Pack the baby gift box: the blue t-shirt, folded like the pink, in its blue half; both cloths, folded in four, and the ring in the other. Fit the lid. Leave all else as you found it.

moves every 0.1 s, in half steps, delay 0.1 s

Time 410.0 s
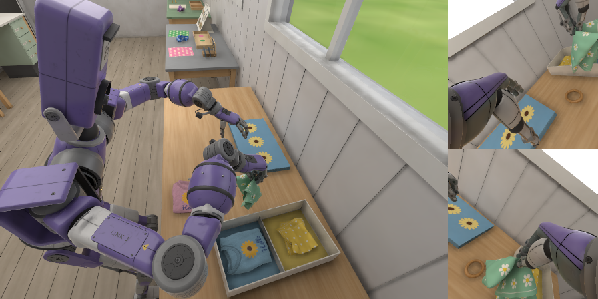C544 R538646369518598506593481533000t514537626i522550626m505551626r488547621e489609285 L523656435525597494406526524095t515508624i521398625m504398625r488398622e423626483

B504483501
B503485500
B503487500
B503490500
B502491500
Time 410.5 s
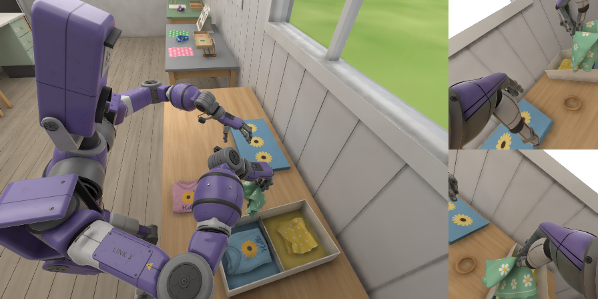C544 R541646362518598506593481533000t514537626i522550626m505551626r488547621e493609277 L526656428525597494406526523095t515508624i521398625m504398625r488398622e427626475

B501493500
B501495500
hold
hold
hold
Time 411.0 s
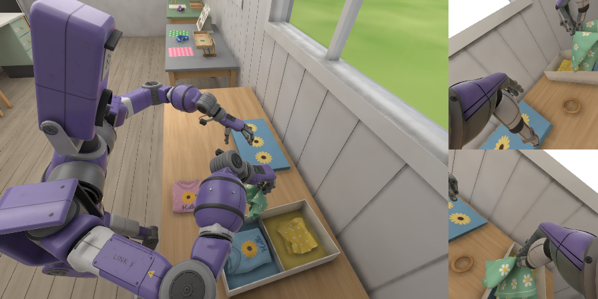C544 R542646359518598506593481533000t514537626i522550626m505551626r488547621e495609274 L527656425525597494406526523095t515508624i521398625m504398625r488398622e428626472

hold
hold
hold
hold
hold
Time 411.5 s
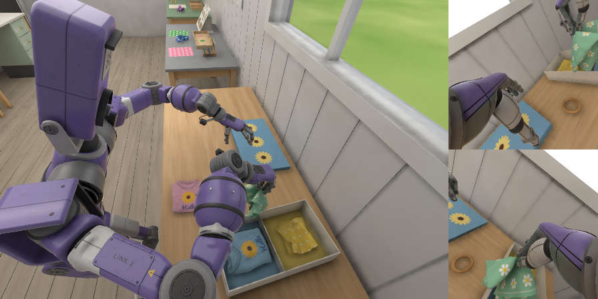C544 R542646359518598506593481533000t514537626i522550626m505551626r488547621e495609274 L527656425525597493406526523095t515508624i521398625m504398625r488398622e428626472

hold
hold
hold
hold
hold
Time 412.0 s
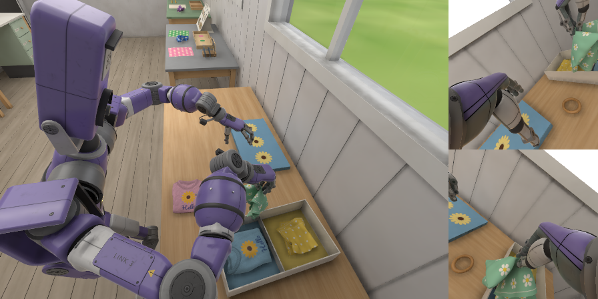C544 R542646359518598506593481533000t514537626i522550626m505551626r488547621e495609274 L527656425525597493406526523095t515508624i521398625m504398625r488398622e428626472

hold
hold
hold
hold
hold
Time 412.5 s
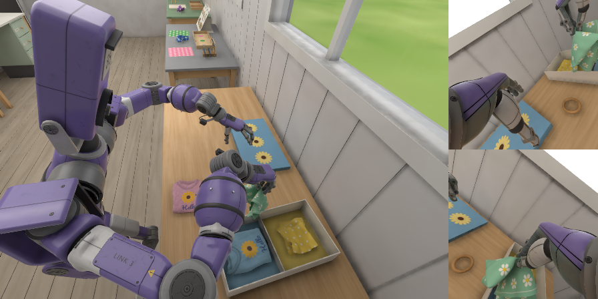C544 R542646359518598506593481533000t514537626i522550626m505551626r488547621e495609274 L527656425525597493406526523095t515508624i521398625m504398625r488398622e428626472

hold
hold
hold
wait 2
R507500495 L503500494500502500500
R515500490 L504500487500506502500
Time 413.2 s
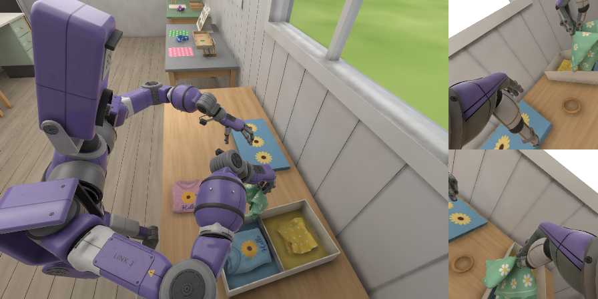C544 R543646359518598506593481533000t514537626i522550626m505551626r488547621e495609274 L527656425525597493406526523095t515508624i521398625m504398625r488398622e428626472

R524502485500502502500 L509502477503510504500
R532504480499502504500 L512502468503514506500
R539504475499502504500 L515502464503516506500
R543502474499502504500 L515500464503516506500
R545502472499502504500 L515500460503518506500
